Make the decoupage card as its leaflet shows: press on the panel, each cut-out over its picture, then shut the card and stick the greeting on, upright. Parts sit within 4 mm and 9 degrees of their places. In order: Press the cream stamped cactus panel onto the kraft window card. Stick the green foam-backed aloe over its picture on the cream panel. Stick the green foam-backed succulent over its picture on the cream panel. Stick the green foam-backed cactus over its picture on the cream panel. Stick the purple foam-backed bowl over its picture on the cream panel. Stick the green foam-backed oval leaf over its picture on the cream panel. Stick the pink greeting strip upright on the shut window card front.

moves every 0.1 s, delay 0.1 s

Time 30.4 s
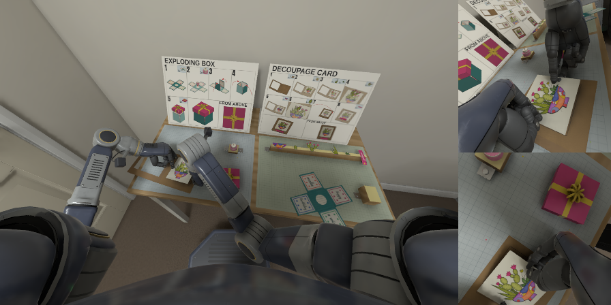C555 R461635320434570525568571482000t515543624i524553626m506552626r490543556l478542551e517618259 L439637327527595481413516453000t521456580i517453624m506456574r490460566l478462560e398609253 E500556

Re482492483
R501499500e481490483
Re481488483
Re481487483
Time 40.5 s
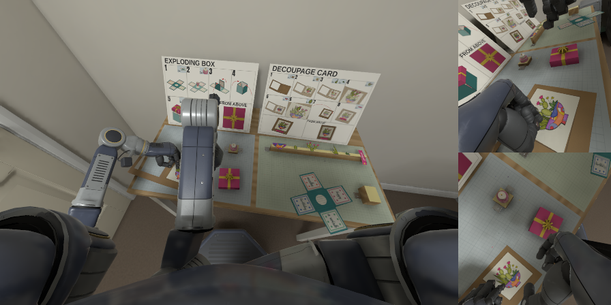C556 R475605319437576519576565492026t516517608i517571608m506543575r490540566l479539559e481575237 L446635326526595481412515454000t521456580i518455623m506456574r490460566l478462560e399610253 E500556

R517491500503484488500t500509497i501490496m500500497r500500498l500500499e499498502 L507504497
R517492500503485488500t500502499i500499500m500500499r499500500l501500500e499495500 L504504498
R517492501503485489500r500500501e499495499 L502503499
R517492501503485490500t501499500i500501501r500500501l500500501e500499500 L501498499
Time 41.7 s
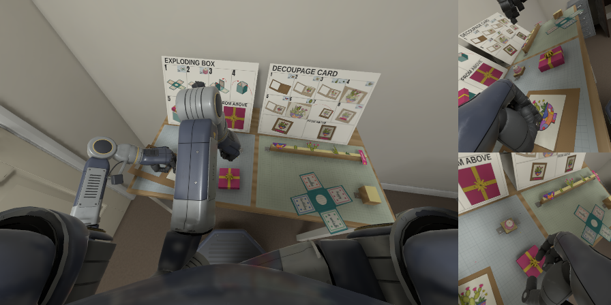C555 R489599319460592502587537532016t517525606i517569608m506543574r490540566l478539560e480574237 L444631318524597502408523470000t521456580i518454623m506456574r490460566l478462560e403613243 E500556

L489500481516509501500
L490501482516509502500e515505477
L491502484515508502500e518506481
L492504489512506501500e534516496
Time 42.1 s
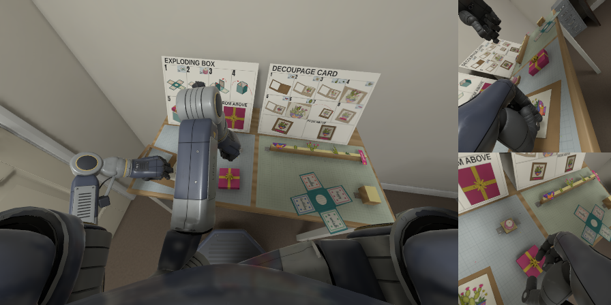C555 R489599319460592502587537532016t517525606i517569608m506543574r490540566l478539560e480574238 L439632311523594523404526489000t521456580i518454623m506456574r490460566l478462560e410617232 E500556

L496508492507504501500e547522511
L499510495502502500500e535514511
L501510497500501500500
L501508498
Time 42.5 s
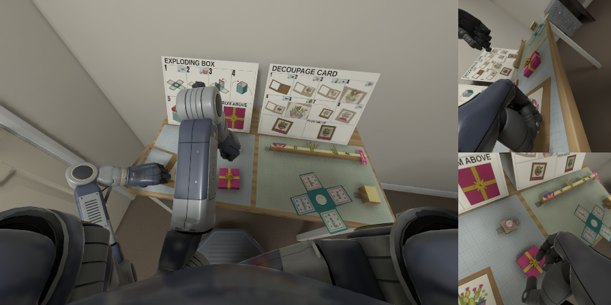C556 R489599319460592502587537532016t517525606i517569608m506543574r490540566l478539560e480574237 L437636309524592532404527496000t521456580i518454623m506456574r490460566l478462560e428625233 E500556

L501505499
L501502499
L501501499i500498501
hold
Li499497501
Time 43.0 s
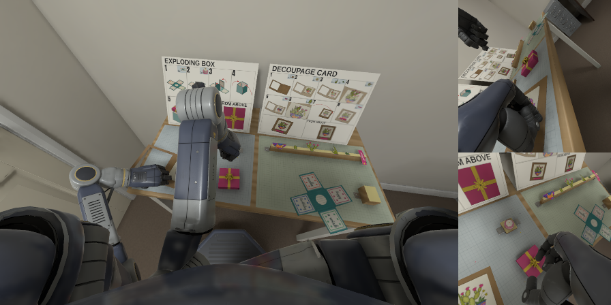C555 R489599319460592502587537532016t517525606i517569608m506543574r490540566l478539560e480574238 L437637309524592531404527496000t521456580i518454624m506456574r490460566l478462560e429625233 E500556

Li500498501
hold
Li499497501
R501499500 Li500499500
R500498501501499501500
R500498504502499502500 Li499497501
R499497506502498503500e501505507
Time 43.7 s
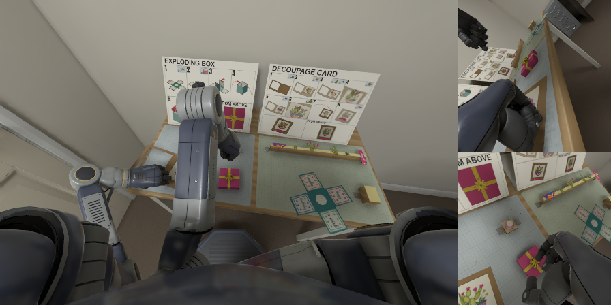C555 R489599320459591503586538533016t517525606i517569608m506543574r490540566l478539560e480574238 L437637309524592531404527496000t521456580i518454623m506456574r490460566l478462560e429625233 E500556

R499496509503497503500e501506510
R498494512504496504500e501506510 L501501500
R497493514505496505500e502507513 Li500499501
R498492516506495506500e502507513
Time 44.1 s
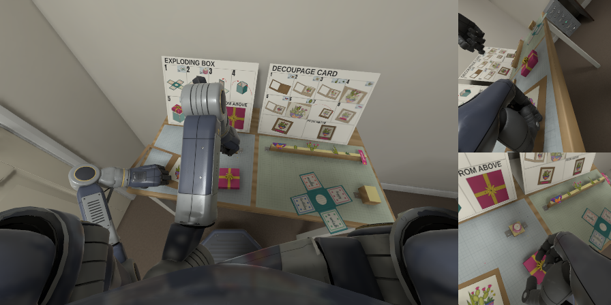C555 R487597324455589504583540538016t517525606i517569608m506543574r490540566l478539560e480575242 L437637309524592531404527496000t521456580i517453624m506456574r490460566l478462560e428625233 E500556

R497490517507494506500e503508515 Li500501500
R497488519508493506500e504510517 Li500499500
R497487520509491506500e506511520
R496485520510490506500e507512520
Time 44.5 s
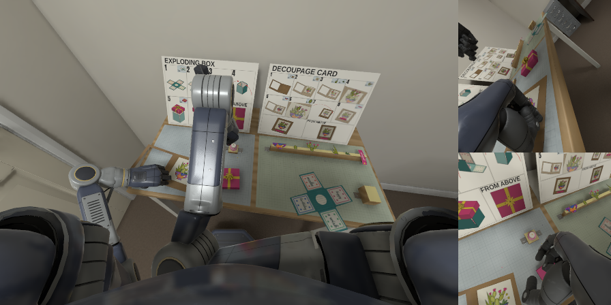C555 R485592332447584509576542550016t517525606i517569608m506543574r490540566l478539560e482579248 L437637309524592531404527496000t521456580i518454624m506456574r490460566l478462560e428625233 E500556

R496483520511489506500e508512521
R496482520512488506500e510513522 L501501499
R496481520513487505500e512514523
R496480518514486504500e514515524
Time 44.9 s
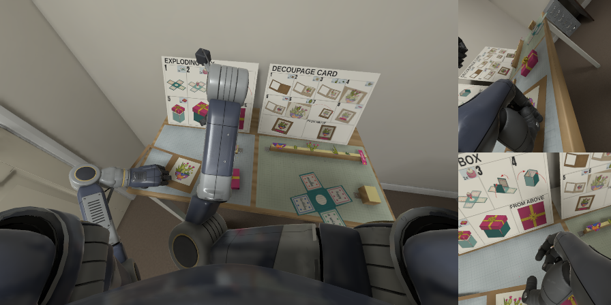C555 R482584343437577512560538570016t517525606i517569608m506543574r490540566l478539560e487586260 L437638309524592531404527496000t521456580i518455623m506456574r490460566l478462560e429625233 E500556

R496480516515485503500e516516524 Li499497500
R495480514515483502500e518516524
R494481511515482501500e520515524 Li499496501
R494482507516481500500e522516522
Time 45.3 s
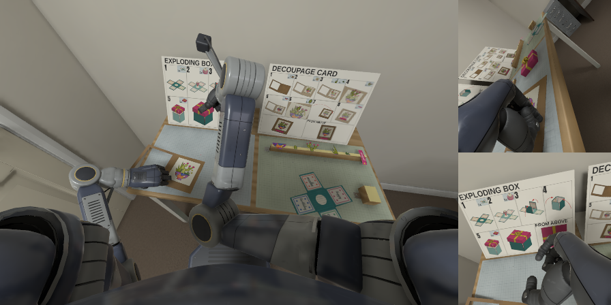C555 R480576350432573513542524587016t517525606i517569608m506543574r490540566l478539560e492591269 L437637309524592531404527496000t521456580i518455624m506456574r490460566l478462560e429625233 E500556

R494485503516480499500e524517521 Li499496501
R494487499516479498500e527517521 Li499495501
R494489496516478498500e529516520
R495491493516477497500e531515519
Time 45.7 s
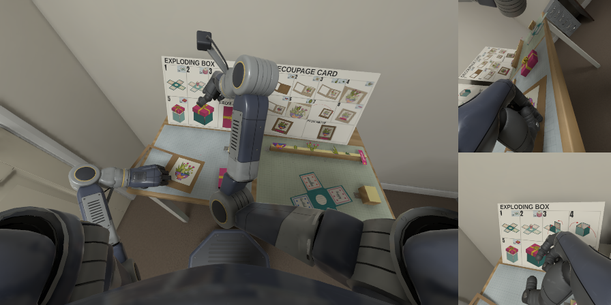C555 R476570351431572509514501599016t517525606i517569608m506543574r490540566l478539560e503598278 L437637309524592531404527496000t521456580i518455624m506456574r490460566l478462560e428625233 E500556

R498493490516477497500e534514518 Li499495501
R503494489516478496500e537513518 Li499494502
R510493490516480496500e540510519
R517491493515484495500e541506520
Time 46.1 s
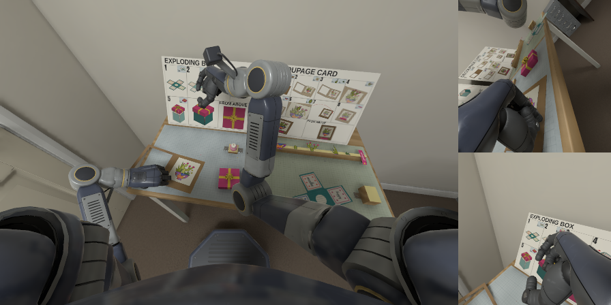C555 R476566347434575503475474593016t517525606i517569608m506543574r490540566l478539560e522605289 L437637309524592531404527496000t521456580i517454624m506456574r490460566l478462560e428625233 E500556

R523490498515489494500e541502519 Li499494501
R528489502514493494500e541499518
R532489504513496493500e541497517 Li499496501
R534490504513498492500e543495514 Li499495501
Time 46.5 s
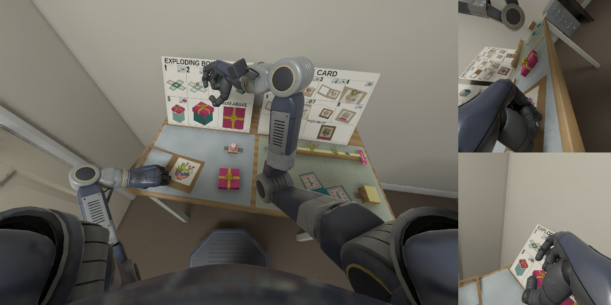C556 R485563347440579510459459582016t517525606i517569608m506543574r490540566l478539560e535606295 L437637309524592531404527496000t521456580i517451625m506456574r490460566l478462560e428625233 E500556

R534494503512499491500e545494511
R533498502510499490500e545494507
R533502501508498489500e545493503
R533505499507498488500e545493499
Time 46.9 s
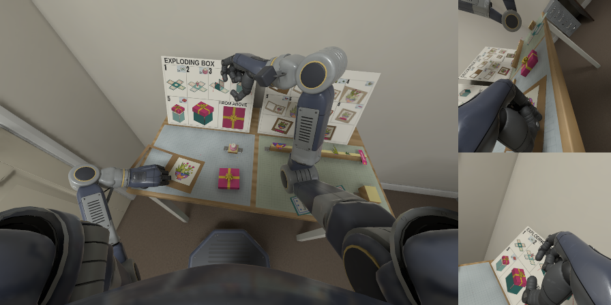C556 R499561349451584523451452573016t517525606i517569608m506543574r490540566l478539560e555603300 L437637309524592531404527496000t521456580i517452625m506456574r490460566l478462560e428625233 E500556

R533509497505499488500e545494494
R532512495504499488500e544494490
R531514494502498489500e543493487
R531516492500498489500e541493485
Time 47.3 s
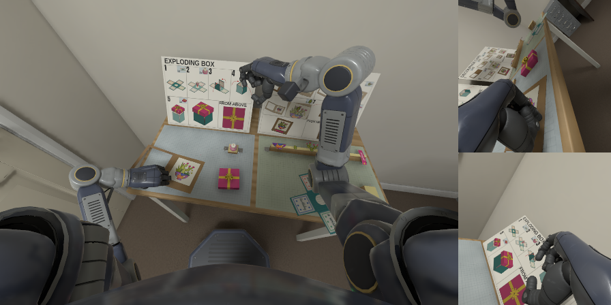C556 R516566349468590530440456567016t517525606i517569608m506543574r490540566l478539560e579600296 L437637309524592531404527496000t521456580i517452625m506456574r490460566l478462560e428625233 E500556

R531518491499498489500e538493482 Li499494502
R530519490498499490500e536493479
R529519488497499491500e533493477
R528520487496499491500e530493476 Li499497501
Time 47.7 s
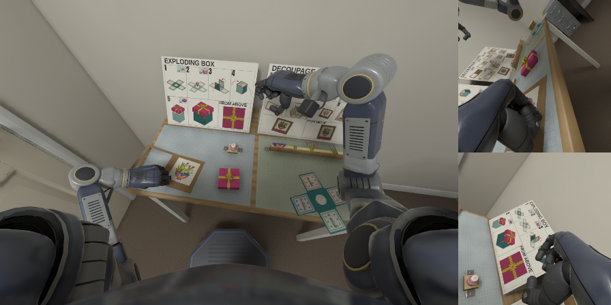C555 R530574345482594528432468566016t517525606i517569608m506543574r490540566l478539560e595597287 L437637309524592531404527496000t521456580i517449626m506456574r490460566l478462560e428625233 E500556

R527520486496499492500e528493474
R525520485495499494500e525493473 Li500499500
R524519484494499495500e522493474
R522518484494499495500e519493475
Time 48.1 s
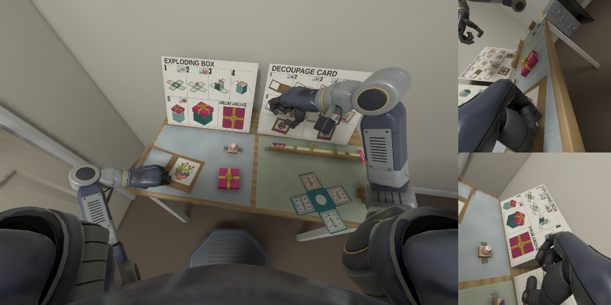C555 R542584339492597522428480567016t517525606i517569608m506543574r490540566l478539560e606594275 L437637309524592531404527496000t521456580i517448626m506456574r490460566l478462560e428625233 E500556

R520517483494500496500e516494475 Li501505499
R518516483494500497500e514494476 Li500502500
R516515483494500497500e512494477 Li500503499
R514514484494500498500e510494479 Li500501500
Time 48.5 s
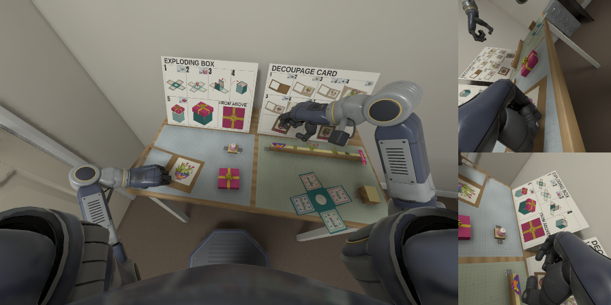C555 R550590332497599514427489568016t517525606i517569608m506543574r490540566l478539560e611593266 L437637309524592531404527496000t521456580i517449625m506456574r490460566l478462560e428625233 E500556

R512512485495500499500e508495480 Li500502499
R510510486495500499500e507496482
R509508487496500499500e505496485
R507507489496500500500e504497486 Li499498501
